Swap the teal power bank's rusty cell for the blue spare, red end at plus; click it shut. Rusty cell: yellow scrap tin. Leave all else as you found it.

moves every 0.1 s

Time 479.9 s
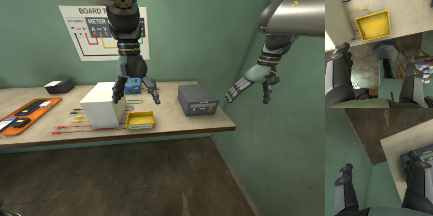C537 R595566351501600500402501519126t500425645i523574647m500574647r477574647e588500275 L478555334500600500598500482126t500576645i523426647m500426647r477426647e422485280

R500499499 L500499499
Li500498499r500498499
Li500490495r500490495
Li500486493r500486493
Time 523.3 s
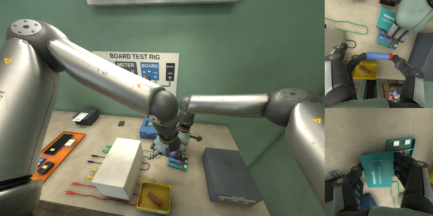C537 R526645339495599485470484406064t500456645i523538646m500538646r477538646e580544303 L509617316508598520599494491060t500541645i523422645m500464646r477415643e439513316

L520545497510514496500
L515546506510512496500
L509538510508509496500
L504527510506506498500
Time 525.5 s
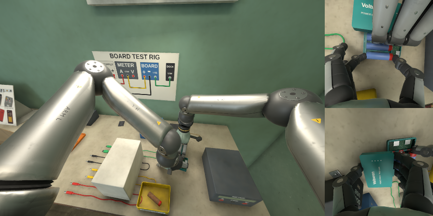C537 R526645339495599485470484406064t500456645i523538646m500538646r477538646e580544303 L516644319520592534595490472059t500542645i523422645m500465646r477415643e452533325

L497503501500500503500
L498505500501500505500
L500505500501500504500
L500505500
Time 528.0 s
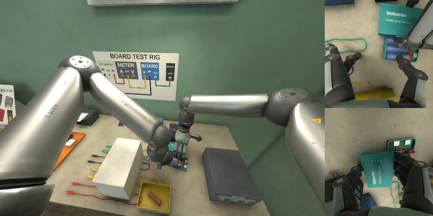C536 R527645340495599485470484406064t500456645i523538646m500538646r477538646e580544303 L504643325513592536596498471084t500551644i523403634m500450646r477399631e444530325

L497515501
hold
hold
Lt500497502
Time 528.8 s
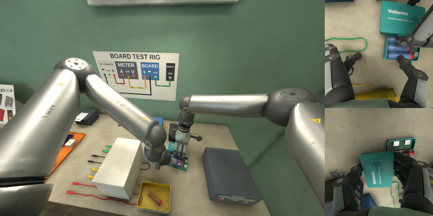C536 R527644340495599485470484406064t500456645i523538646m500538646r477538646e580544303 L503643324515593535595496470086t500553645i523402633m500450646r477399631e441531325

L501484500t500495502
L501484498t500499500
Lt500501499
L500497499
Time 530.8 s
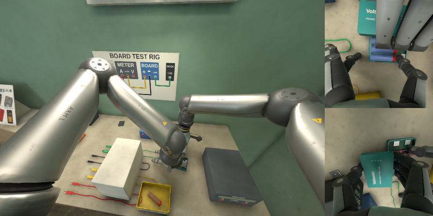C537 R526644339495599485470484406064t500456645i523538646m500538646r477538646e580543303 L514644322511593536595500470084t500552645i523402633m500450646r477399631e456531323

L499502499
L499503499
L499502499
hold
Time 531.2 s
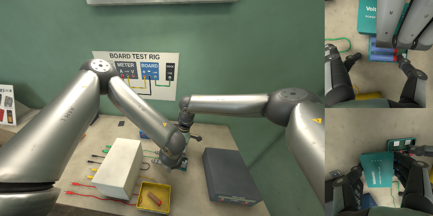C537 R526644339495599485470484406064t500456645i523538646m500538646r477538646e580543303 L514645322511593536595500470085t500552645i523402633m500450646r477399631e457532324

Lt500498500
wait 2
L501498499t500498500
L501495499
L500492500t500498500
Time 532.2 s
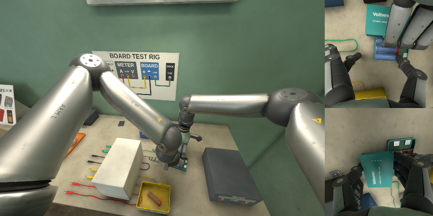C537 R526644339495599485470484406064t500456645i523538646m500538646r477538646e580543303 L511641323511593536595500470083t500550645i523402633m500450646r477399631e450528323

L480501507
L487505504
L495508501500501500500
L499509500
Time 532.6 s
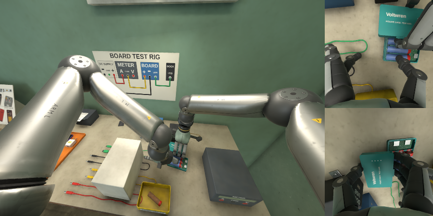C537 R526644339495599485470484406064t500456645i523538646m500538646r477538646e581543303 L504643325512593536595500469083t500551645i523402633m500450646r477399631e444530324

L499510500
L498511501e505505502
L497512501
Lt500499501
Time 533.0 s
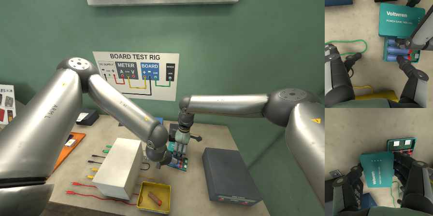C536 R527645340495599485470484406064t500456645i523538646m500538646r477538646e581544303 L504644326515592536595497469085t500553644i523402633m500450646r477399631e442531325

Lt500498502
Lt500497502
L499510500t500496502
L499508500
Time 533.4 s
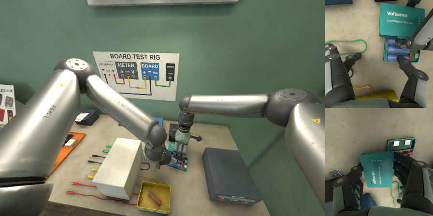C536 R527645340495599485470484406064t500456645i523538646m500538646r477538646e580544303 L504644326516592535595495469086t500553644i523402633m500450646r477399631e440532325

L499500500t500495502
L501490500501501506500
L503482498502507505500
L504478497502515503500t500499500
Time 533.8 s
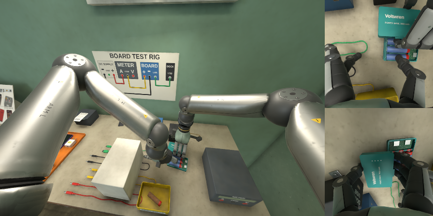C537 R526645339495599484470483406064t500456645i523538646m500538646r477538646e580544303 L504640325514593535593499464082t500550646i523402633m500450646r477399631e441528323

L504472501503525503500t500501499
L502465509503531502500t500502499
L496464519502524502500
R501508498 L490466529501512501500e461487484
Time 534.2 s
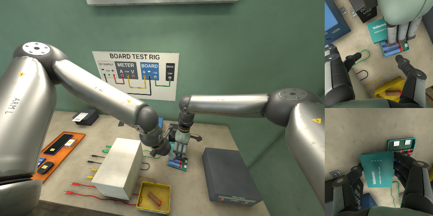C537 R527645339495599485470484406064t500456645i523538646m500538646r477538646e580544303 L504626329523592531574504433083t500551645i523402633m500450646r477399631e426521318

R501499498 L485470535500499500500e469490485
R501489497 L479477536499488499500e477494488
R500483497 L475483535498479499500
R499483496 L473488529498474499500
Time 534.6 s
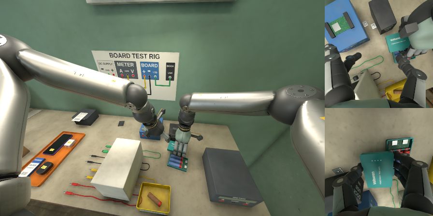C537 R526641338495599486470486406064t500456645i523538646m500538646r477538646e582540301 L496616344520592533583502444083t500551645i523402633m500450646r477399631e415517312

R496490487504500499500 L476494521499476499500
R493495478507500498500e508492496 L483498514499481499500
R492500472508500498500e507493496 L492500506500489500500
R491502470508500498500
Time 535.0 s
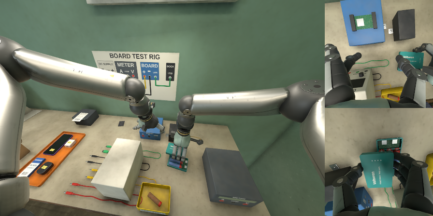C537 R524639330498600495470495405064t500456645i523538646m500538646r477538646e585537299 L487614351512593535595500469083t500551645i523402633m500450646r477399631e413517311

R493503476506500498500
R495502483504500498500
R497501491502500499500
hold
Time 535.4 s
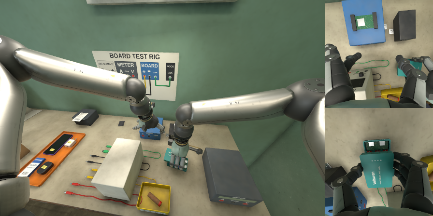C537 R521639323501600502470502405064t500456645i523538646m500538646r477538646e585537299 L487614351511593536595500469083t500551645i523402633m500450646r477399631e414517311

hold
hold
hold
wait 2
L500499498
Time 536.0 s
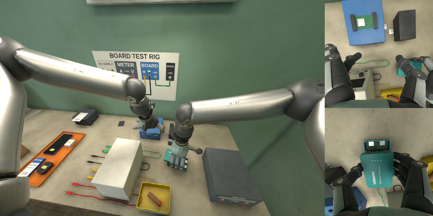C537 R521639323501600502470502405064t500456645i523538646m500538646r477538646e585537299 L487614351511593536595501469083t500551645i523402633m500450646r477399631e414517311

hold
hold
hold
R509506496500500499500t500539489i500478496m500477496r500478496
R516513493500500498500t500550481i500471493m500471493r500472494
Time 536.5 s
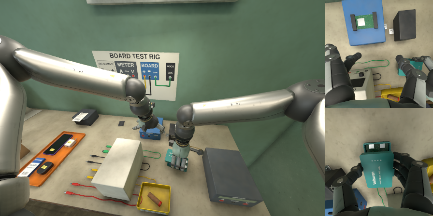C537 R524641322502600502470502405064t500456645i523538646m500537646r477538646e586537299 L487614351511593536595500469083t500551645i523402633m500450646r477399631e414517311

R513513495t500551480i500471493m500470493r500471494
R505510498
R500508499
R499507498
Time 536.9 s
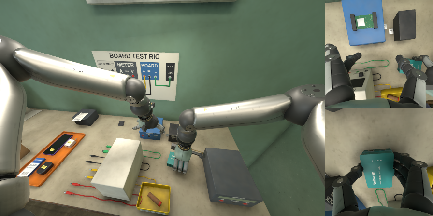C537 R526646322502600502470502405063t500457645i523538646m500537646r477538647e587540299 L487614351511593536595500469083t500551645i523402633m500450646r477399631e413517311

R500508499500501500500
R500510499
R501512499
R501515499
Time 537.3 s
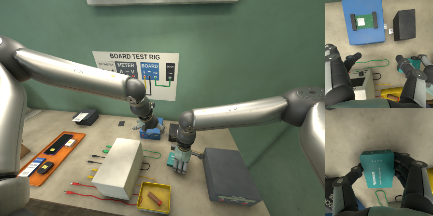C536 R526648323502600503469503405062t500458644i523537646m500538646r477538646e587542301 L487614351511593536595501469083t500551645i523402633m500450646r477399631e414517312

R501515499
R501513498
R501507498
R502501498
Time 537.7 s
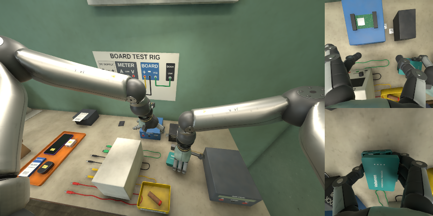C537 R526647323503600504469505405056t500463642i523537646m500537646r477537647e587541301 L488615351511593536595501469083t500551645i523402633m500450646r477399631e414517313

R502501499t500541486i500473494m500473494r500474494
Rt500538487i500475494m500475494r500475494
R501502498498500500500t500536489i500476495m500476495r500477495
R501502498t500534490i500477495m500477495 L501499498
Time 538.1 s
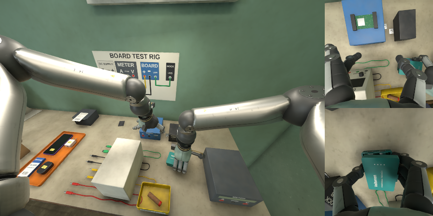C537 R526646322503600503469504405057t500462643i523536647m500537646r477537647e587541300 L487614351511593536595500469083t500551645i523402633m500450646r477399631e414517312

R501502498t500526494i500483497m500483497r500483497
Rt500509499i500494500m500494500r500494500
R501501498t500501500i500501500m500501500r500501500
Rt500500499
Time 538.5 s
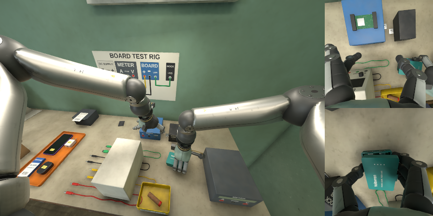C537 R526646322503600503469503405060t500461643i523538647m500538647r477538647e587541300 L488614351511593536595500469083t500551645i523402633m500450646r477399631e414517312

Ri500501500m500501500r500501500
Rt500499500i500501500
R501500498t500498501i500503500m500503500r500503500
R501495498t500493502i500507500m500507500r500507500
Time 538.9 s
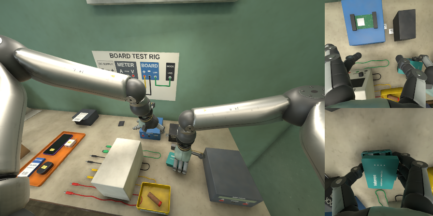C537 R526646322503600502469503405064t500459643i523540647m500540647r477540647e587541300 L488614351511593536595501469083t500551645i523402633m500450646r477399631e414517311

R500489499t500489502i500509500m500509500r500509500
R500486499t500488502i500509500m500509500r500509500
R500486500t500493501
R500490509r500503500e497493499
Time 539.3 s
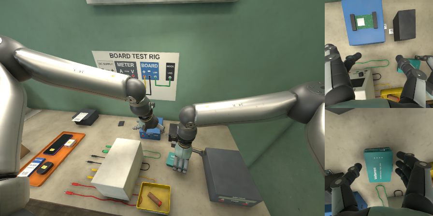C537 R526641322502600502469502405084t500448645i523549647m500550647r477550647e587538299 L488614351511593536595501469083t500551645i523402633m500450646r477399631e414517312

R500493519499500501500e496494500
R500496524t500501500
R500498525500500501500t500501500
R500500520500500501500
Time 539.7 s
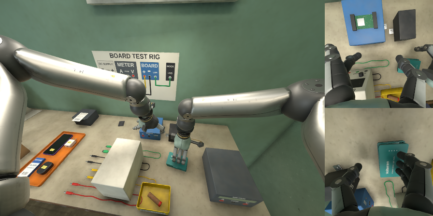C537 R526640333501600500469501405084t500449645i523550647m500550647r477550647e585537299 L488614351511593536595500469083t500551645i523402633m500450646r477399631e414517311

R500500514500500501500
R500499506
R500499501
hold
hold
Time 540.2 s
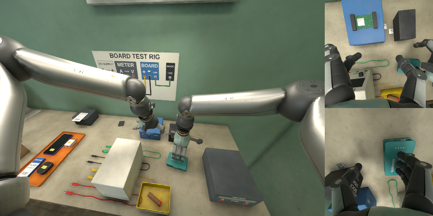C537 R525640336500600500469501405084t500449645i523550647m500550647r477550647e583537300 L488614351511593536595501469083t500551645i523402633m500450646r477399631e414517311

R500503498
R500507498
R500509498
R500509499
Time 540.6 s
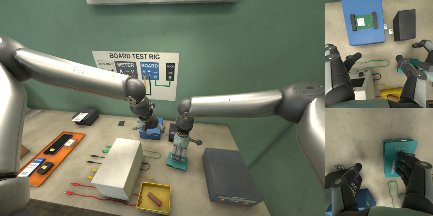C537 R525642336500600500469500405084t500449645i523550647m500550647r477550647e583539300 L488614351511593536595501469083t500551645i523402633m500450646r477399631e414517312

R501512499t500499500
R501514499501500500500r500499500
R501514498m500499500r500499500
R501514498i500499501
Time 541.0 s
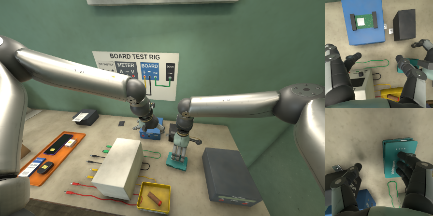C537 R525643336499600497470497405085t500448645i523551646m500551646r477551646e583540301 L488615351511593536595501469083t500551645i523402633m500450646r477399631e414517312

Ri500499501
hold
Rm500498501r500498501
R502516498i500498502
R502519498m500498502
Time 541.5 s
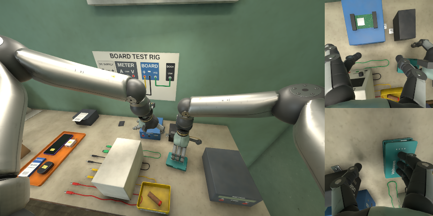C537 R525643336499600496470496405085t500448645i523551645m500551646r477551646e583540302 L488614351511593536595501469083t500551645i523402633m500450646r477399631e414517312

Rr500497501
Rm500497502
Ri500497503
Rr500496501
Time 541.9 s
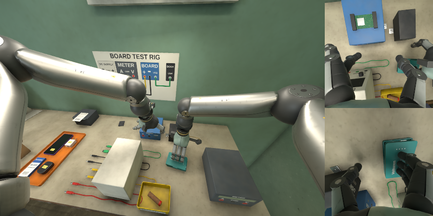C537 R525643337498600495470494405085t500448645i523551646m500551646r477552646e583541302 L488615351511593536595501469083t500551645i523402633m500450646r477399631e414518313

R502517498
R502510498m500496502
R502499498r500495501
R502483499i500497502
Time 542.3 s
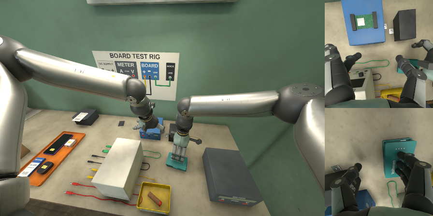C537 R525641335500600496469497405083t500448645i523550648m500549648r477548647e583540301 L488614351511593536595500469083t500551645i523402633m500450646r477399631e414517312

R502467499r500499500
R501456498i500500499m500501499r500502499
R500457497i500502498m500502499e502473490
R500465499r500502500e499477492
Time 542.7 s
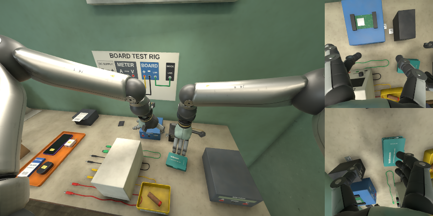C537 R525624336500600501469501405083t500448645i523549647m500549647r477549646e585530297 L488614351511593536595501469083t500551645i523402633m500450646r477399631e414517312

R500475500e497481493
R501487500r500501500e497489496
hold
R500500498
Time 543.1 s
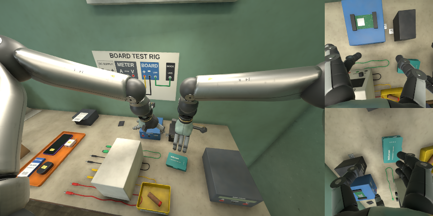C537 R525619336500600500469501405084t500448645i523550646m500550647r477550647e584524295 L488614351511593536595500469083t500551645i523402633m500450646r477399631e414517311

hold
R500501497 L501500499499499499500
R499506492501501500500 L507502501497496495500
R498512483502502499500 L514505504493492491500
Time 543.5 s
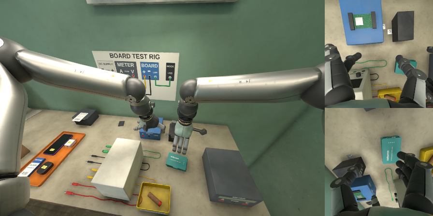C537 R525621333500600501468502405084t500448645i523550646m500550647r477550647e585525295 L490615351514593533596495473083t500551645i523402633m500450646r477399631e413518312

R498518471502502500500 L525509505488487486500
R498520464501500500500 L534513505483482483500
R500517473 L537515500479478483500
R501511487500500499500 L535515494477474484500
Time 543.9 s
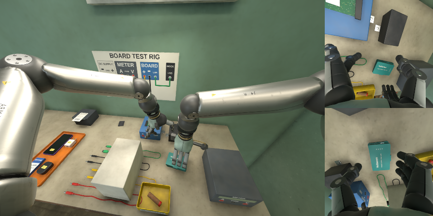C537 R524629322501600503468503405084t500448645i523550646m500550647r477550647e588529295 L504621352530594514595469507083t500551645i523402633m500450646r477399631e415528317

R501506495 L529515487474470486500e505527512
L522514481472468488500
L515513473471466490500
L508514467470464492500
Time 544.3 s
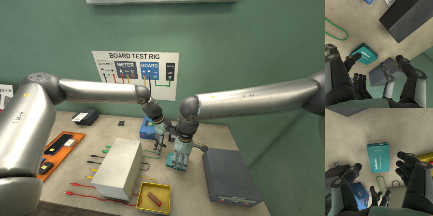C537 R524630321502600503468503405084t500448645i523550646m500550647r477550647e587530296 L513627342544590493571470564083t500551645i523402633m500450646r477399631e414540321

L501514463472465494500
L496514463474467496500
L496513469478473497500
L498510480485483498500
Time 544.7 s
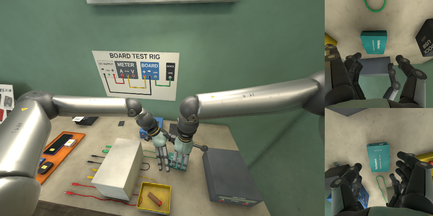C537 R524630321502600503468503405084t500448645i523550646m500550647r477550647e588530296 L512633328554582484533496594083t500551645i523402633m500450646r477399631e404553319

L500506489492491499500
Le500498500
hold
hold
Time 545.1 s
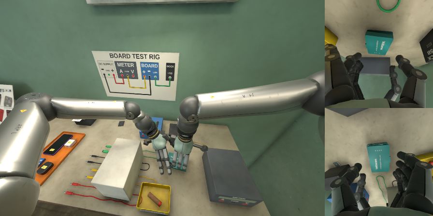C537 R524630322502600503468503405084t500448645i523550646m500550647r477550647e587530296 L512635327556581484528500596083t500551645i523402633m500450646r477399631e402555318

R501507499 L500506499
R501515499 L501513499500500501500
R501522499e495510505 L502519498
R501525499500499499500e494514507 L502521498
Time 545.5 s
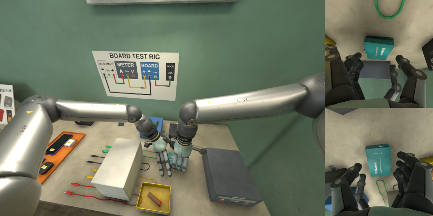C537 R525638322502600503468503405084t500448645i523550646m500550647r477550647e587532297 L513641327555582483528500596083t500551645i523402633m500450646r477399631e404557319

R502524498e496517507 L502520498
R501518498500500500500e497514505 L502515499
R501513499e498509503 L501512498
R500509499e498506502 L501508498
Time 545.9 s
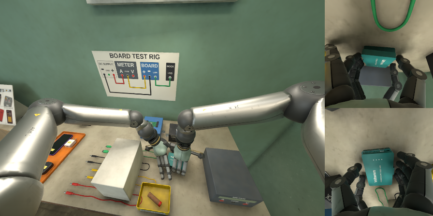C537 R525645322503600502468503405084t500448645i523550646m500550647r477550647e585538299 L513648326555582483528500596083t500551645i523402633m500450646r477399631e405561320

R500504499
hold
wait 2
Rt500504500i500496500m500497500r500496500 Lt500499500m500502500
Rt500508500i500493500m500494500r500493500 Lt500493500i500496497m500511500r500500499
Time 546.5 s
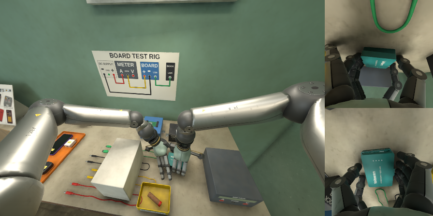C537 R525646322503600502468503405081t500450645i523548646m500548647r477548646e585538300 L513648326555582484528500596082t500551645i523402633m500451646r477399631e405562320

Rt500511500i500490500m500491500r500490500 Lt500499500i500495496m500501500r500498498
Rt500510500i500489500m500489500r500489500 Lt500495500i500496497m500508500r500498498
Rt500507500i500489500m500489500r500500501 Lt500501500i500498498m500497500r500496496
Rt500513499i500493499m500493499r500491499
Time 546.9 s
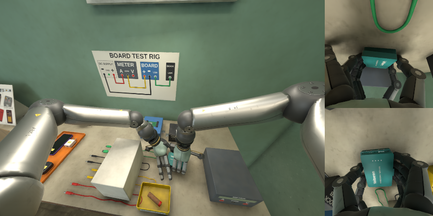C537 R525646322503600503468503405066t500455645i523539647m500539647r477543647e585538300 L513648326555582484528500596074t500548645i523398630m500456647r477401632e405562320

Rt500534492i500484497m500486497r500481497
Rt500549482i500476495m500477495r500472494
Rr500474495
Rt500550479i500470493m500471493r500469493
